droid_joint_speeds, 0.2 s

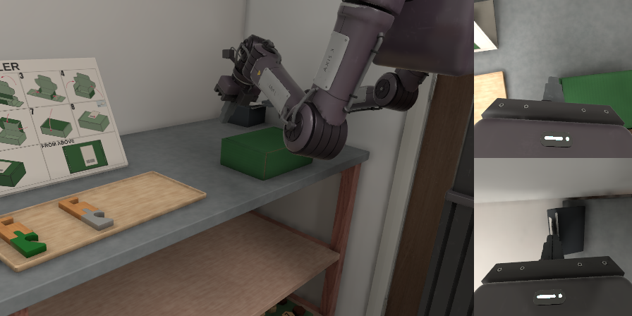R joints 21 -1 30 59 -21 -6 73, 720 -362 92, 97 -5 -24, -24 -3 -97, 0. L joints 8 11 -27 108 -11 -86 27, 522 84 139, 46 -1 -89, -20 -98 -9, 0. Torso joints 815. Base. Camera -252 943 422, 61 -73 -32, -75 -66 8

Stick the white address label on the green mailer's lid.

[-0.37, -0.24, 0.03, 0.87, -0.05, -0.42, 0.14, 1.00, 0.01, -0.01, 0.00, -0.02, 0.00, 0.00, 0.00, 1.00, 0.000, 0.000, 0.000, 0.00]
